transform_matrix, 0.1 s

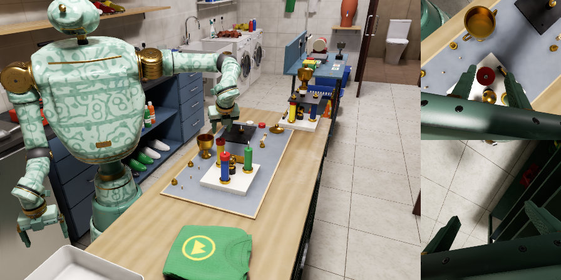R 374 -235 806, 0 0 -100, 0 100 0, 110. L 283 455 1062, -43 5 -90, 11 99 0, 49. Base. Camera 1295 78 1581, -84 27 -46, 32 95 -3
right matrix: -1.000 0.000 -0.001 0.374 0.000 1.000 0.001 -0.235 0.001 0.001 -1.000 0.806; gripper: 0.110
left matrix: -0.895 0.111 -0.432 0.283 0.098 0.994 0.052 0.455 0.435 0.004 -0.900 1.062; gripper: 0.049
base: 0.000 0.000 0.000

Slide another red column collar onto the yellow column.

right matrix: -1.000 0.000 0.000 0.374 0.000 1.000 0.001 -0.235 0.000 0.001 -1.000 0.806
left matrix: -0.887 0.167 -0.429 0.254 0.149 0.986 0.076 0.487 0.436 0.004 -0.900 1.083; gripper: 0.051
